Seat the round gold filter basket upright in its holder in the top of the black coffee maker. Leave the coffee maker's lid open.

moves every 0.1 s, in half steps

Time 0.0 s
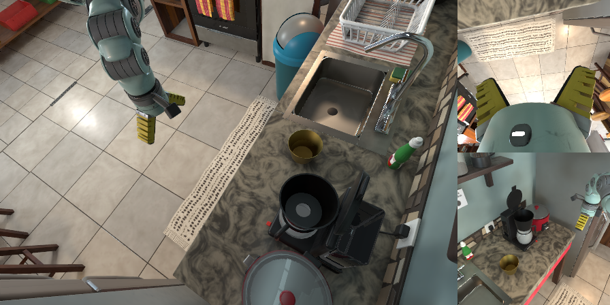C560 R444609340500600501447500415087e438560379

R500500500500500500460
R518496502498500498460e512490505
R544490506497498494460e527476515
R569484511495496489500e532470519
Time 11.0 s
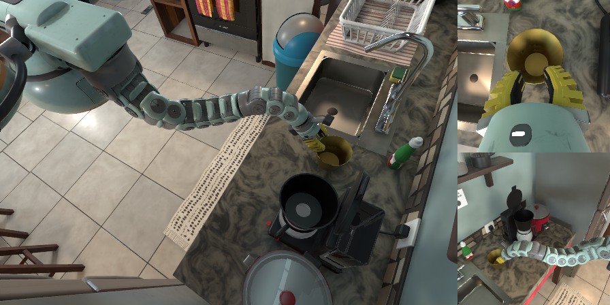C560 R555676355560577480469499405034e482640368

R559488474501486494500e542456448
R534494483502492496500e525470470
hold
hold
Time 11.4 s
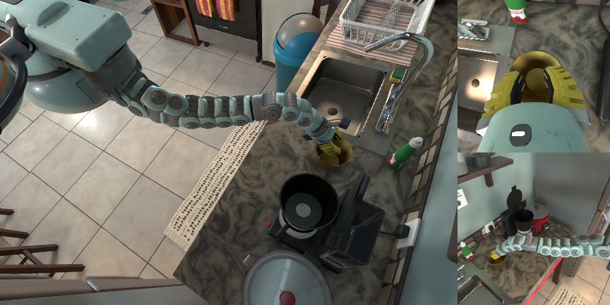C560 R563675351563576484475500403034e488634361

R500500500
R504496498
R517482496
R527466495500498500500
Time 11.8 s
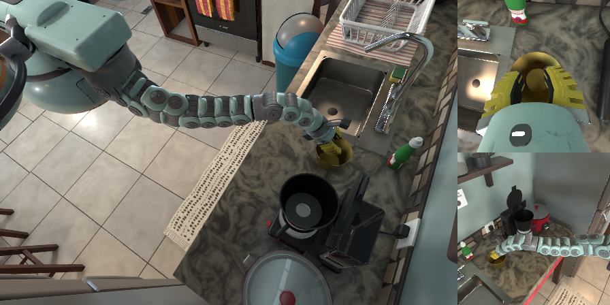C560 R563674351563576484475500403034e490631361

R523468494
R508486497500500500500
hold
hold
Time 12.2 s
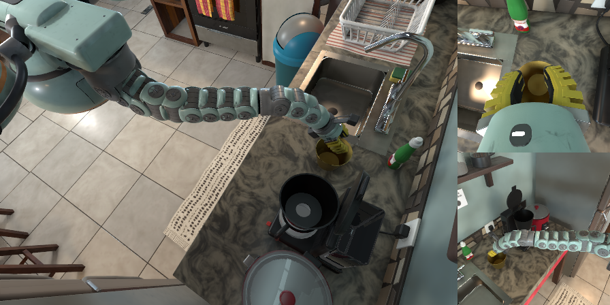C560 R567670350563576484476500403034e493624359

R500500500e498512504
R500510500e498520504
R500526500e498530502
R498540498e498540498
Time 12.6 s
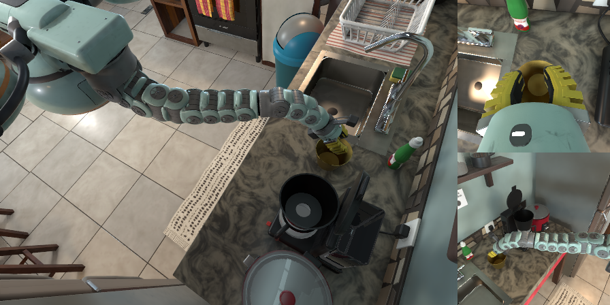C560 R567672350564575484476500403034e493628360

R498550500e498548500
R500554498e500548500
R502550500e500546500
R500540500e498544500
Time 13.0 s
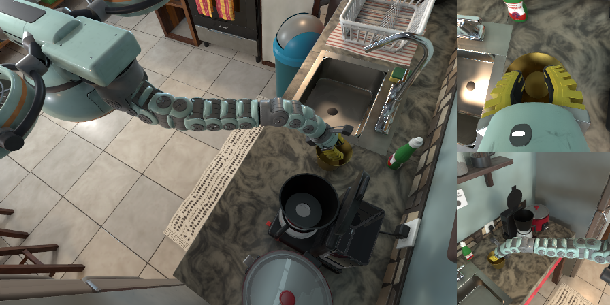C560 R567683349563576484476500403034e493638360

R500526502e498536500
hold
hold
hold
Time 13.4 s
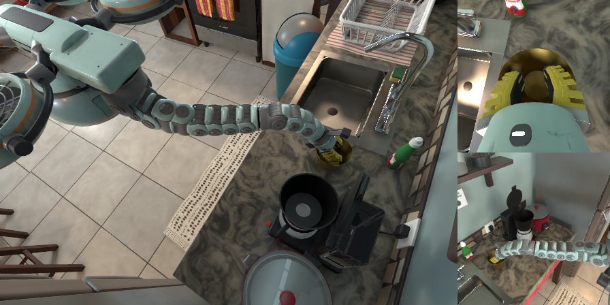C560 R567686350564575484476500403034e492642360

hold
hold
R500510500500500500538
R500516500
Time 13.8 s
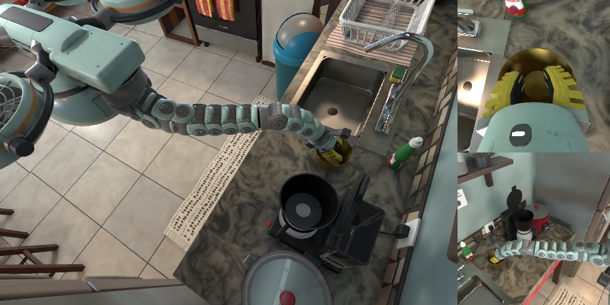C560 R567687350564575484476500403034e492642360

R500512500
hold
hold
hold
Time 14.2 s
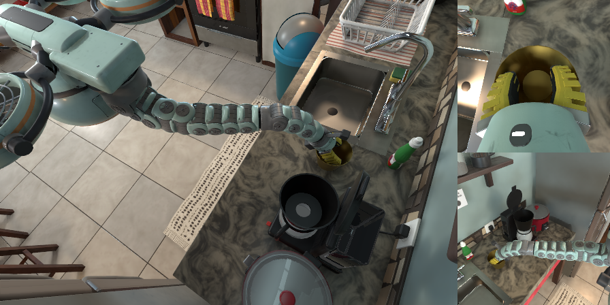C560 R567689350564575484476500403051e493642360

hold
hold
hold
hold
